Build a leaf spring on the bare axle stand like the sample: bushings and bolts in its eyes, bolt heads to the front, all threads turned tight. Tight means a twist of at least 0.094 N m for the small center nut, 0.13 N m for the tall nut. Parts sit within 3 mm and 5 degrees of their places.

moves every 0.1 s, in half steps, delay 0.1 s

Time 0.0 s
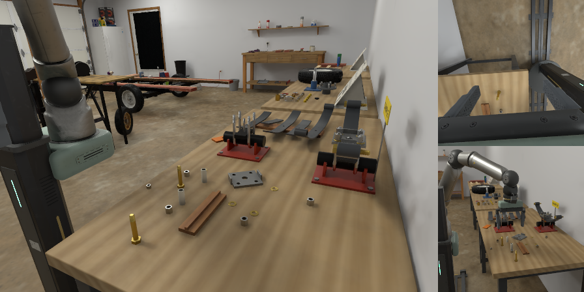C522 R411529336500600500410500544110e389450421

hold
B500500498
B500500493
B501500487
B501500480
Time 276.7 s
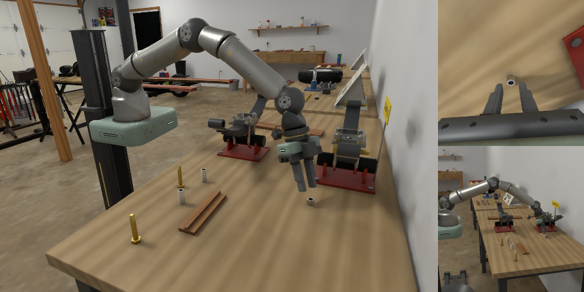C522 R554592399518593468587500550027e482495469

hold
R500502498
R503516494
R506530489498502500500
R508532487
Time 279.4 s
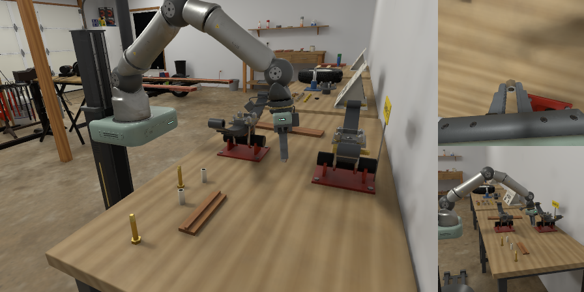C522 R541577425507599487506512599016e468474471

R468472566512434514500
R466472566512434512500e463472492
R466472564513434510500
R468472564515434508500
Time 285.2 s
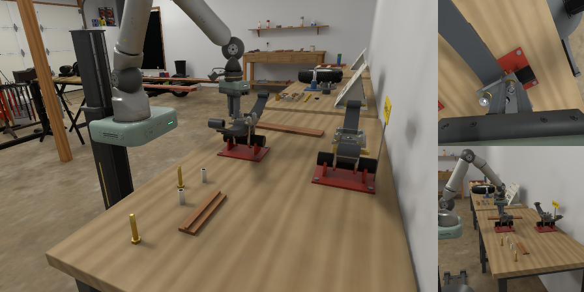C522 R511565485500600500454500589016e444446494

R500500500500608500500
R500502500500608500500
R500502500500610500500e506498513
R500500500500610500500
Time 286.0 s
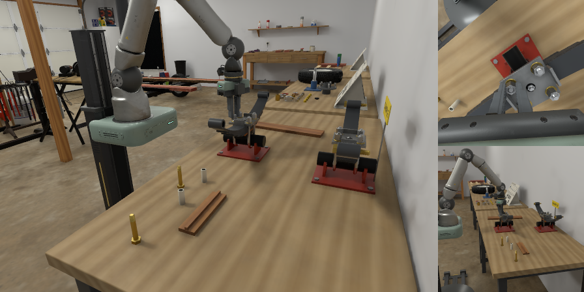C522 R511565486500600500588500547016e446445502

R500502500500608500500
R500502498500608500500
R500500498500610500500
R500502498500610500500
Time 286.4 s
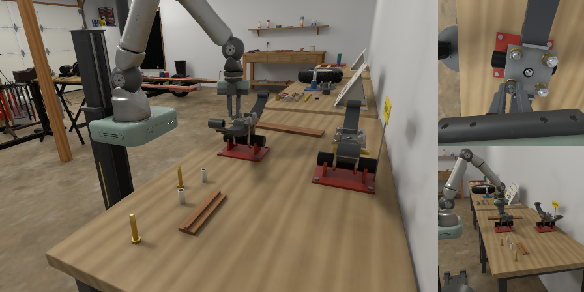C522 R511565486500600500594500467016e448445506

R500502500500610500500
R500502500500610500500
R500500500500602500512
R500500500500562500500
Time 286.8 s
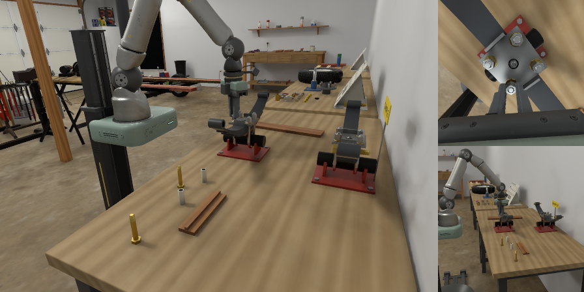C522 R511565485500600500531500405028e450446512

R500500498500520500500
hold
R500500500500494500500
R500500502500456500500
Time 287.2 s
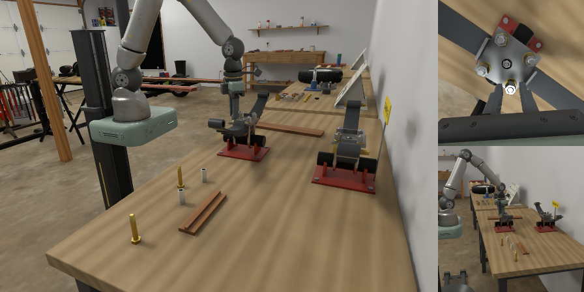C522 R511565485500600500523500403028e450446512

R500500500500414500500
R500500500500396500500
R500500500500394500500
R500500500500394500500
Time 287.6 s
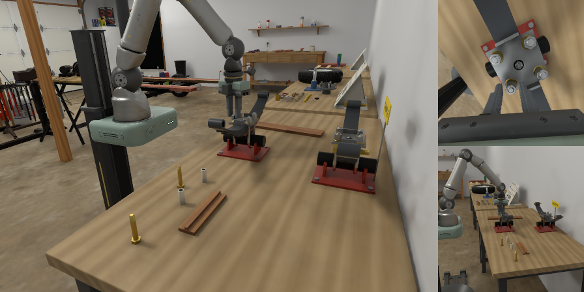C522 R511565485500600500575500434028e449445510

R500500500500394500500
R500500500500394500500
R500500500500396500500
R500500500500396500500e492500473
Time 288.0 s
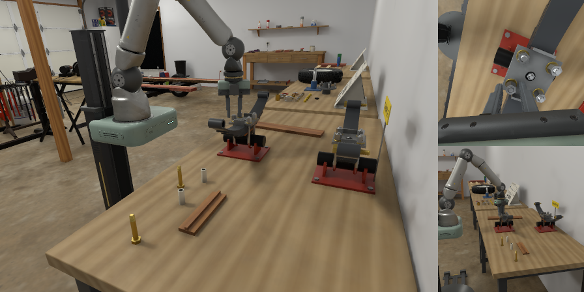C522 R511566485500600500598500518028e447445505

R500500500502394500500
R500500500502394500500
R500500500500394500500
R500500500500394500500
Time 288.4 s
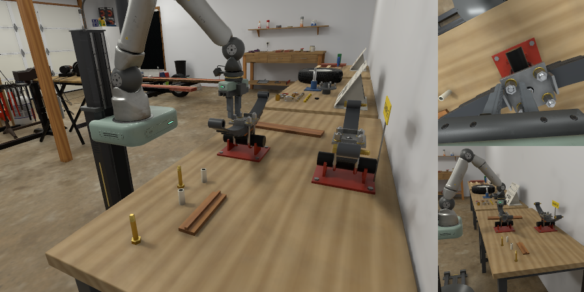C522 R511565485500600500554500584028e446446499

R500500500500394500500
R500500500500396500500
R500500500500396500500
R500500500500394500500
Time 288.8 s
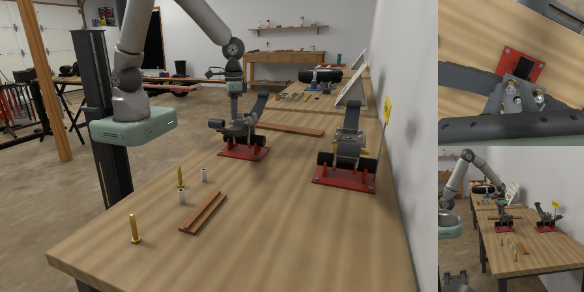C522 R511565485499600500478500597028e445446495

R500498500500394500500
R500500500500394500500
R500500500500394500500
R500500500500394500500
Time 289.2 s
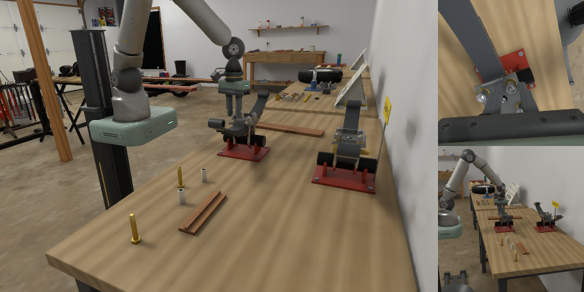C522 R511565485500600500414500551028e443447490

R500500500500396500500
R500500500500396500500
R500500500500394500500
R500500500500394500500e488514460
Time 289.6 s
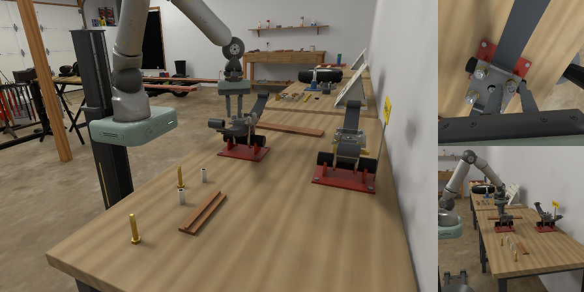C522 R511565485500600499404500474028e442449484

R500500500500402500500
R500500498500440500500
R500500500500478500500
hold
